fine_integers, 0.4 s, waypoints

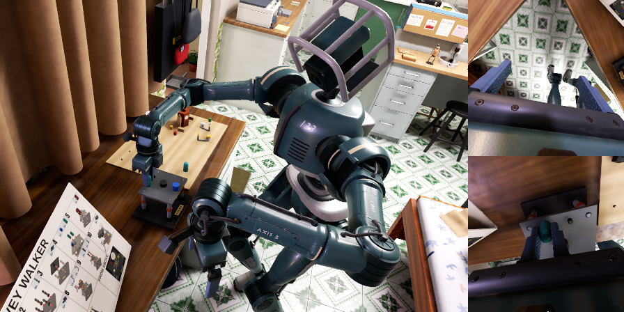R 527 -139 142, 0 0 -100, -63 -77 0, 19. L 496 310 291, 0 0 -100, 0 -100 0, 110. Base. Camera 672 685 930, -37 -69 -62, -92 37 15
52651,-13928,14220,-29542,10580,33,1864,49565,30966,29149,31409,20,-11,11000,0,0,0

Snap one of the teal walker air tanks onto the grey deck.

52647,-13946,13922,-29544,10583,58,3364,49564,30960,29158,31410,18,-5,11000,-7,8,0
